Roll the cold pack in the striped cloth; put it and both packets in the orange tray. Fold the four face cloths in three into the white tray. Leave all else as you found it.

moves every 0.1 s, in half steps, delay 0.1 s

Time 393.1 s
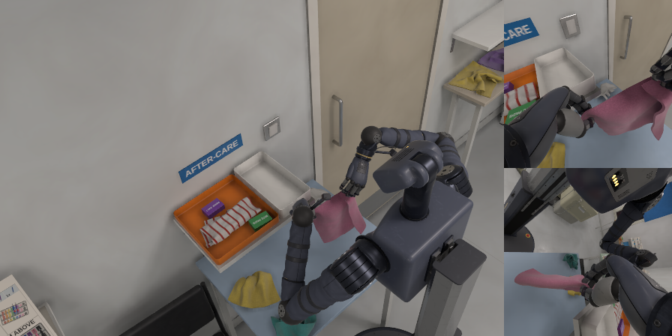C545 R552834533457590507484500401002t518540623i521557625m504556624r488552622l473555610e643820569 L515847520536592517542500409000t515458623i521443625m504442624r488447621l472445609e488857433

R504494498502498524500 L492424503488514527500e427406572
R502492498502498524500 L496426504490514527500e432394564
R502492500503496522500 L503426508492516528500e444388561
R500492498503496522500 L509426511492516528500e456382559
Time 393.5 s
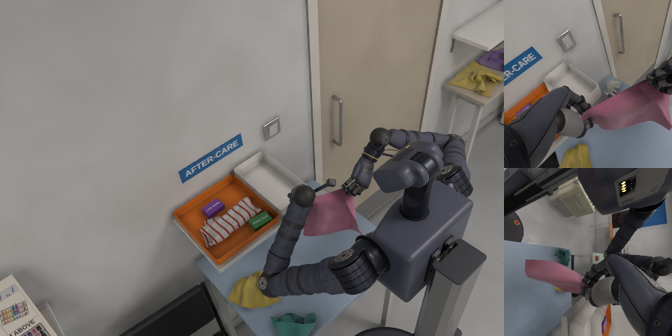C545 R552832532442581508486500401002t518540623i521557625m504556624r488552622l473555610e651821566 L512830520518598506532500405000t515457622i521443625m504442624r488447621l472445609e473838449

R498492498505498522500 L513424515492514528500e466378558
R496494500505498522500 L515426517494514528500e481376553
R492494499503498522500 L519428517494516528500e491378546
R492492497502498524500 L521432517496516528500e502378538
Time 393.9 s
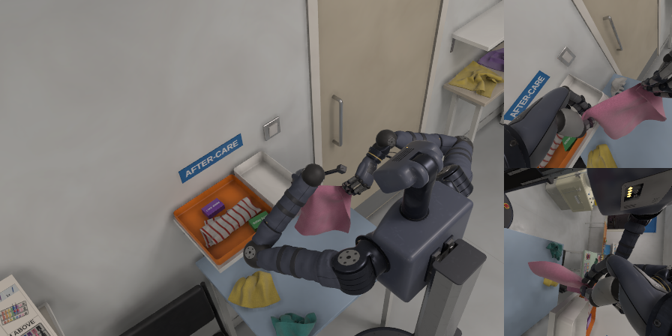C545 R551830532429570509488501401002t518540623i521557625m504556624r488552622l473555610e658822563 L514814523496600499521500402000t515457623i521443625m504442624r488447621l472445609e466812461

R492492497503498522500e515504489 L521436517496514528500e506382528
R490494499503498520500e517504489 L521440517498514528500e513386521
R490494499503498520500e513508487 L521448517498514528500e519398517
R488492499503500520500 L519456517498514530500i499505499e523410513
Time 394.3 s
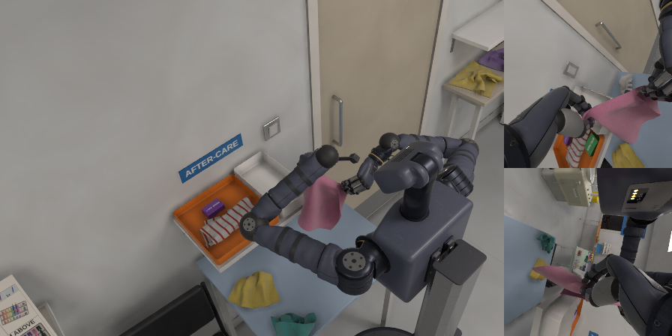C545 R548828532418557509490500401002t517540623i521557625m504556624r488552622l473555610e662823560 L517800526475597497510500400000t515457623i521443625m504442624r488447621l472445609e467786468

R486494501501500518500 L519460517500514530500e527420512
R484494503501500518500 L519460519502514528500m500502500e532422508
R482494505503500518500 L521464519502512528500e534424506
R482494505503500518500 L521470517502512528500e538428504
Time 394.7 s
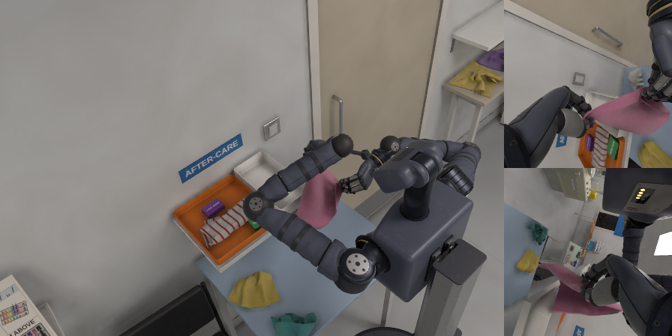C545 R545826532411544509490500401002t517540623i521557625m504556624r488552622l473555610e663826558 L521791531453589500499500400000t515457622i521443625m504443624r488447621l472445609e473767471

R484494505503500514500 L521476517502512526500t501494498i500506498r500501500l500501500e536434500
R484494503501500512500 L517480515502510524500e534444498
R488496501501500508500 L511486511503506516500e526458496
R492498501500500506500 L508492506501504510500e516472495
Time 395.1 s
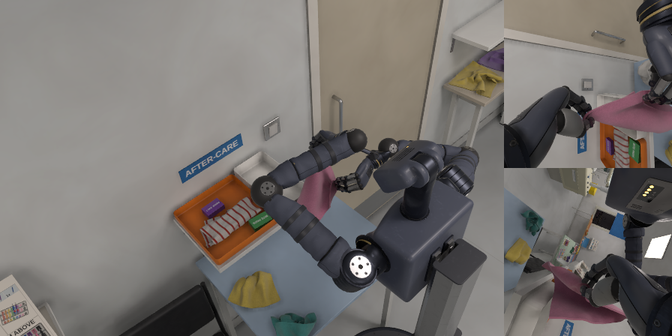C545 R541824533406534510490500401002t517540623i521557625m504556624r488552622l473555610e661830556 L524785535437577505491500400000t515457623i521443625m504443625r488447622l472445609e481753471

Le508486497
R498500500
hold
hold
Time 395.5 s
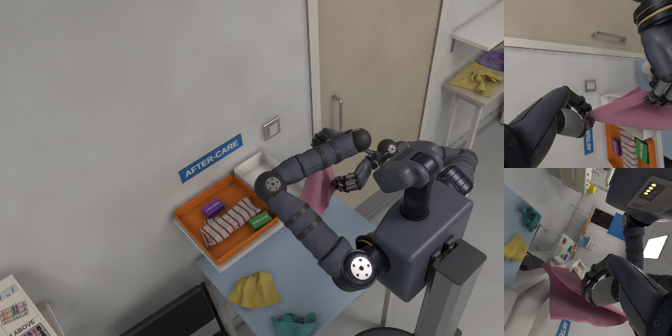C545 R540824534405531509490500401002t517540623i521557625m504556624r488552622l473555610e660832556 L525784536433574507490500401000t515457623i521443625m504443625r488448621l472445609e483749471

hold
hold
hold
hold
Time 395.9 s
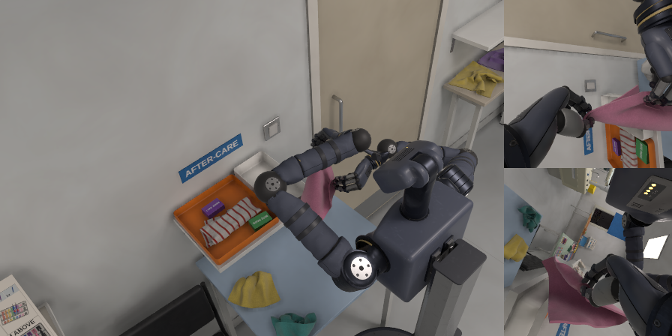C545 R540824534405531509490500401002t517540623i521557625m504556624r488552622l473555610e660832556 L525784536433574507490500401000t515457623i521443625m504443625r488448621l472445609e483749471

hold
hold
hold
hold
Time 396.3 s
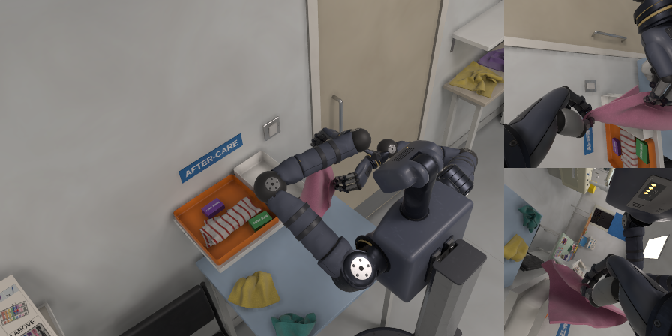C545 R540824534405531509490500401002t517540623i521557625m504556624r488552622l473555610e660832556 L525784536433574507490500401000t515457623i521443625m504443625r488448621l472445609e483749471

hold
hold
hold
hold
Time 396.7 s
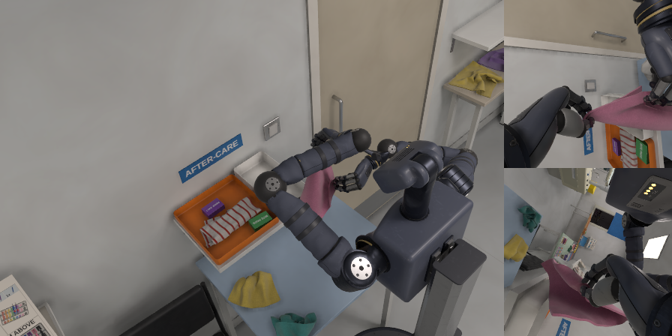C545 R540824534405531509490500401002t517540623i521557625m504556624r488552622l473555610e660832556 L525784536433574507490500401000t515457623i521443625m504443625r488448621l472445609e483749471

hold
hold
hold
hold
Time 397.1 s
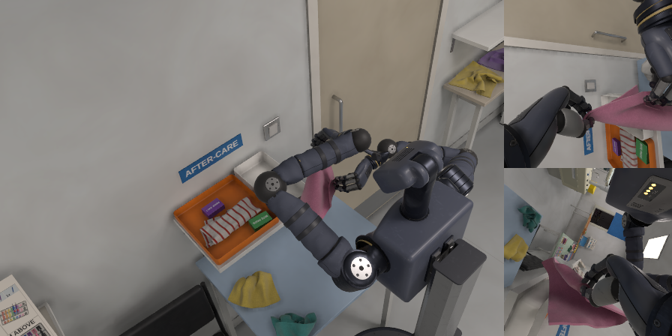C545 R540824534405531509490500401002t517540623i521557625m504556624r488552622l473555610e660832556 L525784536433574507490500401000t515457623i521443625m504443625r488448621l472445609e483749471

hold
hold
hold
hold
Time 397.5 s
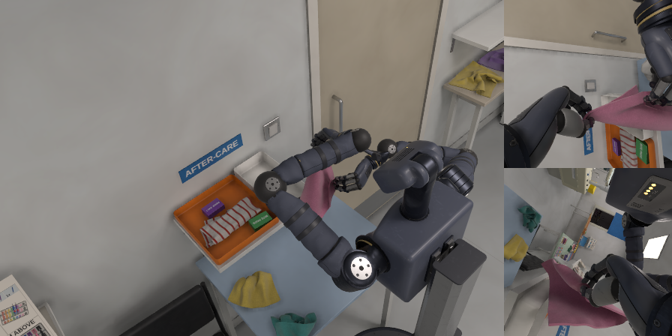C545 R540824534405531509490500401002t517540623i521557625m504556624r488552622l473555610e660832556 L525784536433574507490500401000t515457623i521443625m504443625r488448621l472445609e483749471

hold
hold
hold
Rt499506498r500501500
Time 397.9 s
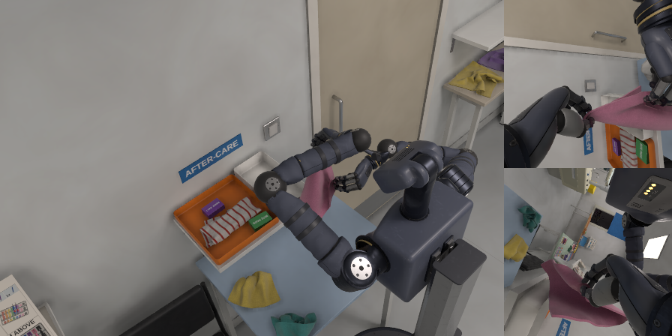C545 R540824534405531509490500401002t517540623i521557625m504556624r488552622l473555610e660832556 L525784536433574507490500401000t515457623i521443625m504443625r488448621l472445609e483749471

Rt498502499i500497499m500501500r500503500l500502500
Rt498494501i500502500m500505501r500508500l499508500
Rt498492501i500504500m500505501r500508500
Rt499492501i500504500m500504501r500506500l500506500
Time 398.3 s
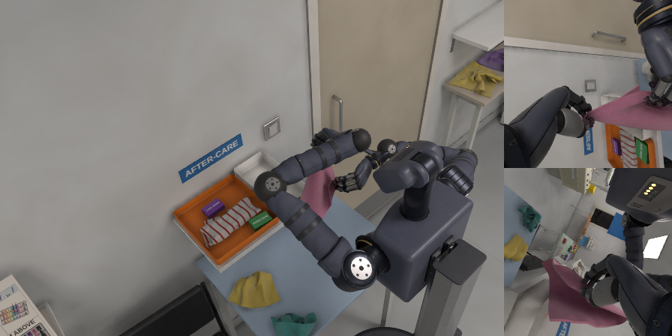C545 R540824534405531509490500401005t516538623i521558625m504558624r488556622l472558610e660832556 L525784536433574507490500401000t515457623i521443625m504443625r488448621l472445609e483749471

Rt499496500
Rt500496500i500504500m500504500r500504500l501504500
Rm500503500
hold
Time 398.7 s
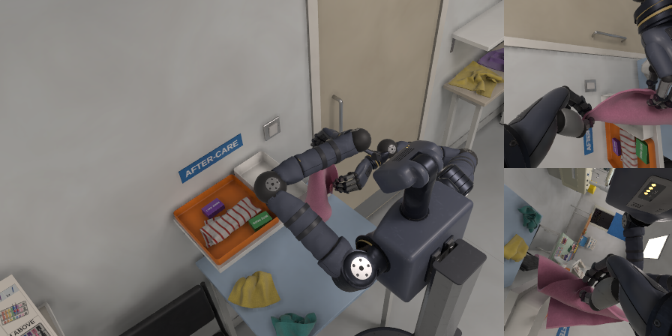C545 R540824534405531509490500401017t515531624i521562625m504563625r488562622l473564610e660832556 L525784536433574507490500401000t515457623i521443625m504443625r488448621l472445609e483749471

Rr500501500
R502500498t500499500i500501500m500501500r500502500l499502500
R508498499
R516498497t500497500i500503500m500503500r500503500l500503500
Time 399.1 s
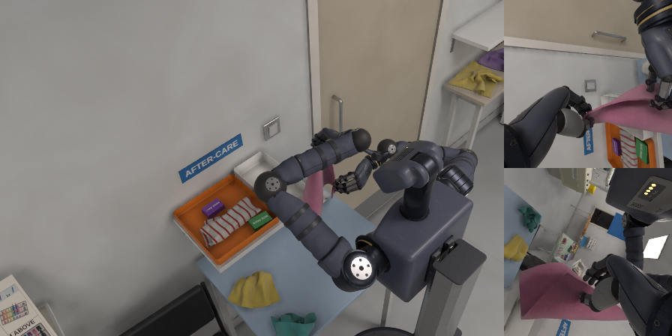C545 R540824534405531509490500401021t515529624i521565625m504565625r488565622l473567610e661832556 L525784536433574507490500401000t515457623i521443625m504443625r488448621l472445609e483749471

R526498496502500502500m500503500
R532500496t500495500i500505500m500505500r500505500l500505500
R534504494500500504500
R530514496500500506500t500495500i500504500m500504500r500505500l500505500
